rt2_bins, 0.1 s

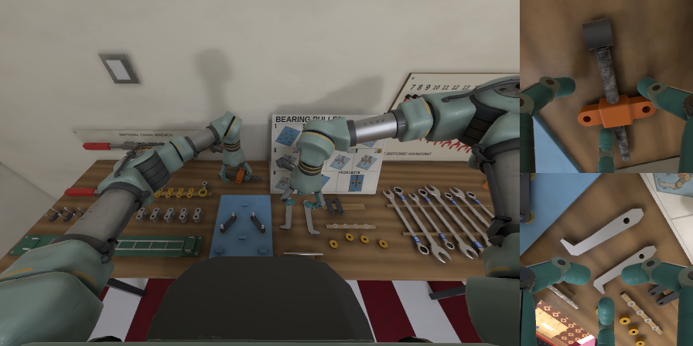R 440 -128 100, -1 0 -100, 35 -94 -1, 35, tips 0 -26 133, 22 13 133, -22 13 133. L 624 101 24, 0 0 -100, 99 16 0, 73, tips 0 45 146, 39 -22 147, -38 -22 146. Base. Head 0 46. Camera 123 0 568, 69 0 -73, 0 -100 0

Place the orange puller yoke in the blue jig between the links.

0 128 128 128 128 128 128 191 128 128 128 128 128 128 128 128 128 128 128 128 128 128 128 124 128 128 128 128 128 128 128 128 128 128 128 128 128 128
